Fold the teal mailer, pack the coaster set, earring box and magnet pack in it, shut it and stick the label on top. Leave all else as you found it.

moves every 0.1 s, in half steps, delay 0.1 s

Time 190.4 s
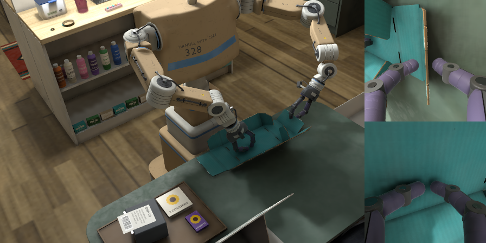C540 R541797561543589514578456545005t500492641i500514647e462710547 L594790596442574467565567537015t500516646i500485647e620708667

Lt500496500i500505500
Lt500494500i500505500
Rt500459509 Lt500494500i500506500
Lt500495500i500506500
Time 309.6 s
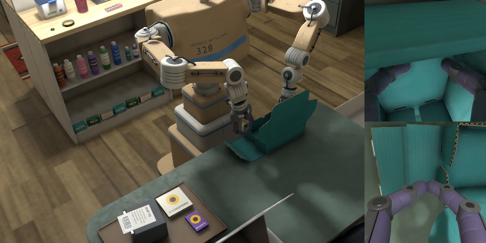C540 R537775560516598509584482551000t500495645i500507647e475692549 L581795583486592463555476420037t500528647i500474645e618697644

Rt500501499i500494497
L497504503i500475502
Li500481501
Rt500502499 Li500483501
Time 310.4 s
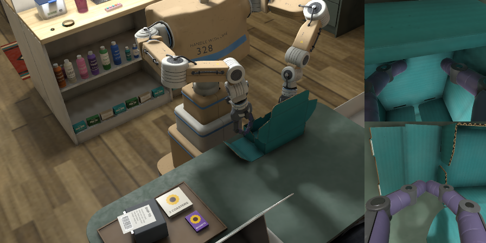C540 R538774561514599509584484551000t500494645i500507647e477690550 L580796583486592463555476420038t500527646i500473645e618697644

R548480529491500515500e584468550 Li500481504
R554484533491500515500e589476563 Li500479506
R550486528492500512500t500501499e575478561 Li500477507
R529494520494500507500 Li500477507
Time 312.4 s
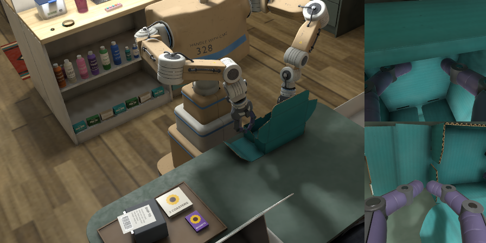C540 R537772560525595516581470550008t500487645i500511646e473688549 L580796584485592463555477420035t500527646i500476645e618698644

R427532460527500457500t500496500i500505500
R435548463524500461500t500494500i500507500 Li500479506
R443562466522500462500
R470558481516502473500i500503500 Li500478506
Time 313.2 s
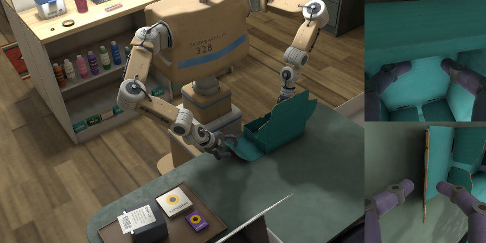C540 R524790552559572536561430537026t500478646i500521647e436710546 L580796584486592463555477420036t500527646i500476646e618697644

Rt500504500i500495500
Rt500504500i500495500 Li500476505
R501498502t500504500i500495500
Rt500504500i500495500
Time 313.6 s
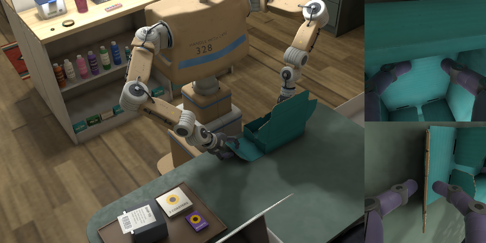C540 R525792553559572536561430537016t500483646i500516647e438712546 L580795584486592463555477420036t500527646i500475646e618697644

Rt500504500i500495500
Rt500504500i500495500 Li500475505
Rt500504500i500495500
Rt500504500i500495500
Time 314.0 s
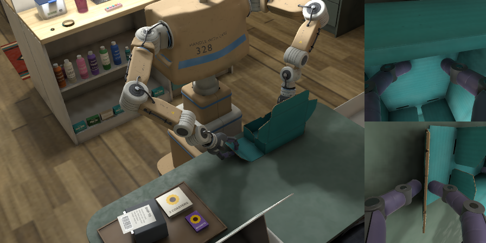C540 R525792553559572536561430537004t500489646i500510647e438713546 L580795584486592463555477420036t500527646i500475646e618697644

Rt500504500i500495500 Li500474504
Rt500504501i500496500
Rt500505498i500491496
Rt500513492i500478487 Li500474504
Rt500521487i500468478
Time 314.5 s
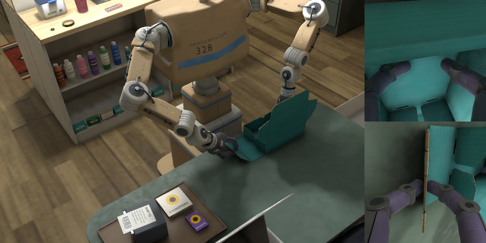C540 R525792553559572536561430537000t500491646i500507647e438712546 L580795584486592463555476420037t500527646i500474645e618697644

Rt500521487i500468478
Rt500521488i500469480
R507482506493500510500
R516460511486500524500
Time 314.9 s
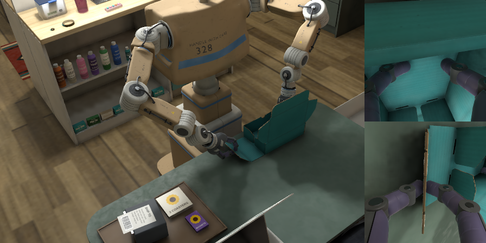C540 R525792553559573536562431538000t500492645i500505646e439711546 L580796584486592463555476420037t500527646i500474645e618697644

R525448517482500532500
R530448519479500536500e581432490
R536450521477500537500 Li500475505
R538454522477500537500
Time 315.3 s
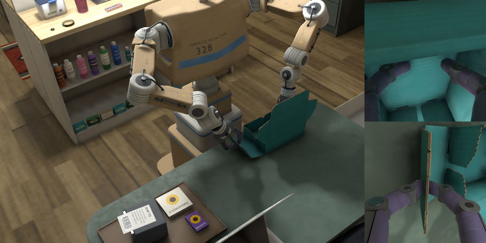C540 R530783556540588525575453546000t500492645i500506646e454698544 L580796584486592463555477420037t500527646i500474645e618698644

R543458527481500535500
R545466528482500532500
R548472529482500528500
R551476530485500524500
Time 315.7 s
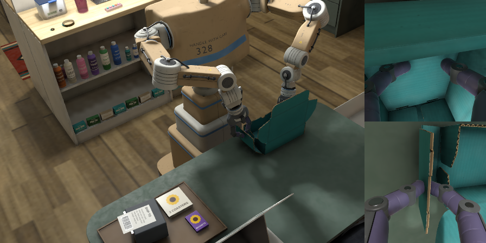C540 R538775561517598511584479551000t500493645i500506646e478688551 L580796584486592463555477420037t500527646i500474645e618698644

R551482532487500519500i500468479
R551488530489500516500
R536492521493500510500
R516496511497500503500 Li500475505
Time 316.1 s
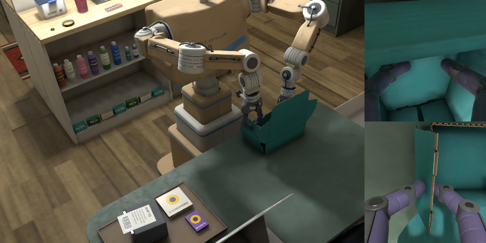C540 R548773567503600503585496552000t500493644i500506647e496686563 L580796584486592463555476420037t500527646i500475645e618698644

hold
hold
R505496506504500489500t500513494i500477487
R509496509509500481500t500503499i500494498
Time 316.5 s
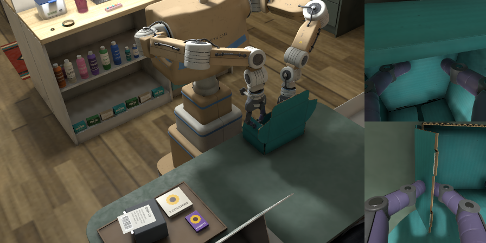C540 R549772567503600502585496552000t500493644i500506647e495686562 L580796584486592463555476420037t500527646i500475645e618698644

R504494509512500473500t500498500i500501500
R500494511515502465500t500499500
R495494513518502457500t500498500i500501499e398532438
R494494511521502453500t500502499i500498499e387542448
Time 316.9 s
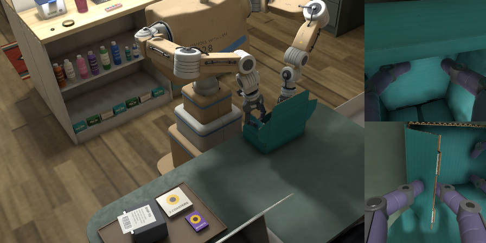C540 R550772569526596511582472550004t500489645i500510648e479691551 L580796584486592463555477420037t500527646i500474645e618697644

R492494512525502452500t500492499i500509498
R490496513525502452500t500494500i500507498
R490498511523504453500t500486500i500513497
R488500508525504452500t500487500
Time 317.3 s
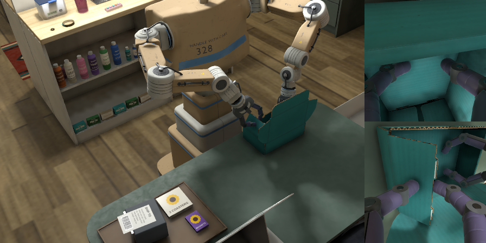C540 R550770572557579524568439541019t500482645i500517647e455703544 L580796584486592463555476420037t500527646i500475645e618698644

R487500506525504452500t500488500i500505500
R485504505522504455500t500493500i500500501
R477516497515504469500
R470530487508502483500t500500501i500500501
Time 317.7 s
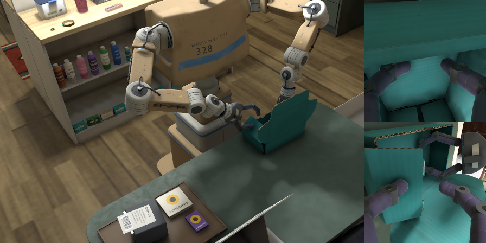C540 R547770572579552532545415527038t500469645i500524646e437717547 L580796584486592463555476420036t500527646i500475645e618698644

R479538487503498497500t500502501i500501500
R489542494501496506500t500502501i500503500e509506500
R501540502492496517500t500499501i500503500
R510534509485498526500t500495502i500503500
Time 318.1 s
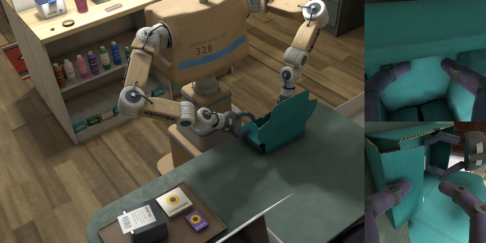C540 R543776570580549534543413526032t500476645i500525647e435719548 L580796584486592463555476420036t500527646i500475645e618698644

R516526512479500536500t500491503
R517520514476502539500t500486504
R511516510483502525500t500481505
R505516506492500512500t500478505
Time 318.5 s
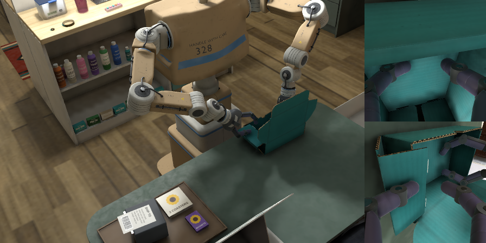C540 R545780571568569525560429536026t500484642i500527647e446713545 L580796584486592463555476420036t500527646i500475645e618698644

Rt500476506
R500516504t500474506
Rt500471506
R500514504501500502500t500470506i500499500
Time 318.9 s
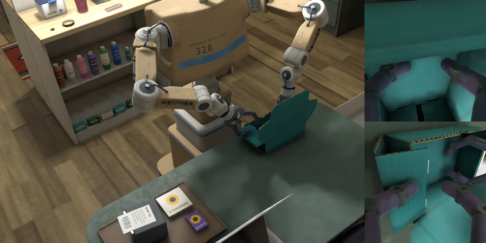C540 R546779571565573523563432539028t500482643i500528647e449711545 L580796584486592463555476420036t500527646i500475645e618698644

R496494502506500495500t500469506
R489472496512498488500t500469505
R475466487516496482500t500473503i500499500
R465472481518494477500t500484500
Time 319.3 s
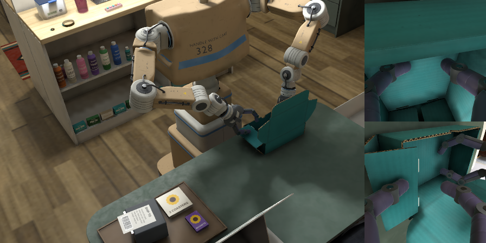C540 R544774571569567527558427535051t500459648i500527647e441712545 L580796584486592463555477420036t500527646i500475645e618698644

R448484471522494471500t500498500e418514517
R435502461525492467500t500505500 Li500474505
R436526460523490468500t500510500
R449548468521490473500t500498498i500497499
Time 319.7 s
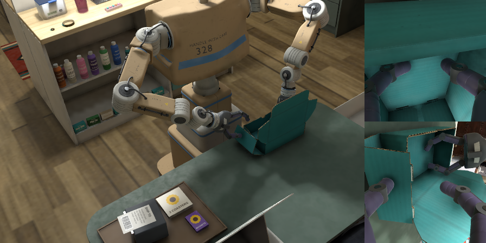C540 R535771565578549538542413525057t500453648i500526647e428714548 L580796584486592463555476420036t500527646i500475645e618698644

R465572481519490478500t500506497i500484495
R485580491514492483500t500505498i500503500
R510552509510496487500t500511499
R532516523506498493500t500501500i500508502
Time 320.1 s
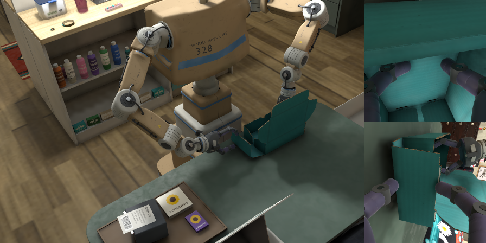C540 R527784560582529549525404515043t500460646i500520645e429726552 L580796584486592463555476420036t500527646i500475645e618698644

R541496528501500497500t500502500i500497499
R545488532498502501500t500503500i500482496
R554484537493504510500t500506500i500477494
R561480543488506518500t500509500i500471491 Li500472505
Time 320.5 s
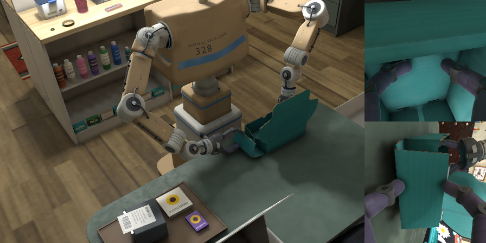C540 R533785563583529548525404515046t500467644i500530647e433727552 L581796584487592464555476420034t500527646i500477645e618698644

R557480540482508523500t500519496i500461483e525468482
R548478538477510528500i500463484 Li500470505
R537490534475506528500t500519496i500466485
R530502528476504530500t500516497i500467486 Li500470504
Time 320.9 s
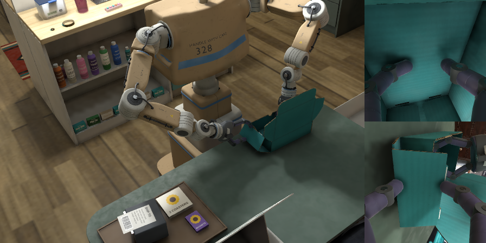C540 R541781568579548538542413525045t500465644i500527647e436721548 L581796584487592463555476420034t500527646i500477645e618698644

R524508524477502532500t500514498i500467487 Li500469504
R521510523478502529500t500513499i500469488
R517510519486500517500t500513499i500470488
Rt500513499i500472489 Li500468504
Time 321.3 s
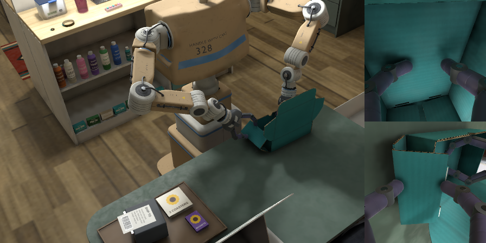C540 R544780570564573522564433538045t500464644i500526648e449711545 L581796584487592463555476420035t500527646i500477645e618698644

Rt500513499i500474490
Rt500513499i500475491
Li500467504
hold
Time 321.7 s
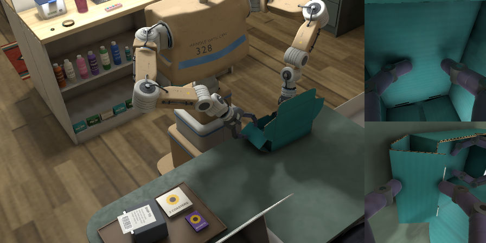C540 R544781570563575521565435539045t500462645i500524647e449711545 L581796584487592463555476420035t500527646i500476645e618698644

Ri500477491
hold
R501502506505498491500t500512499i500481492 Li500466503
R486490498509500485500i500482493
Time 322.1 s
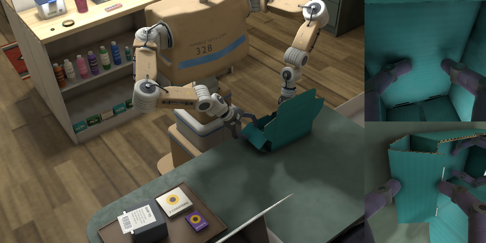C540 R544781570563575521565435539045t500461645i500523647e449711545 L581796584487592463555476420035t500527646i500476645e618698644

R473482488515500480500t500510500i500484495
R462478480518500477500i500487495
R458482475520498471500t500501502i500520504
R457490473522494466500t500500501i500526504
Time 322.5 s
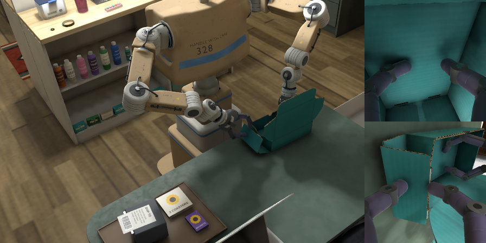C540 R540777568571565528557424532022t500470645i500509642e437714546 L581796584487592463555476420036t500527646i500475645e618698644

R470496483515494476500i500522504 Li500467504
R489498494507498490500i500506501
Ri500499500
hold
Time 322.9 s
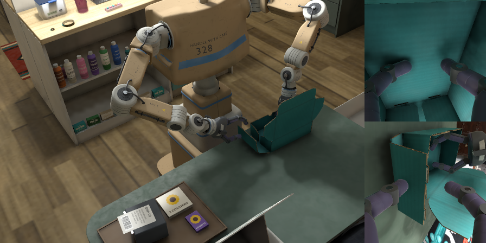C540 R534776564579549536543413524045t500470646i500532647e428717549 L581796584487592463555476420036t500527646i500475644e618698644

Ri500498499 L501498502500500500500
Ri500498500
Ri500499500 Li500472502
R500496504 Li500478501
